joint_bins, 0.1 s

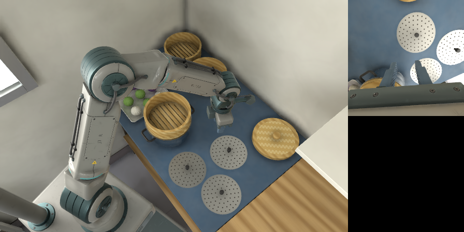R joints -8 29 -35 106 21 51 7, 518 -159 172, 0 0 -100, -70 -72 0, 38. Torso joints 540. Camera 67 -350 1042, 38 34 -86, 59 -81 -5

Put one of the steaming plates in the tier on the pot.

138 137 132 126 133 122 119 88 128
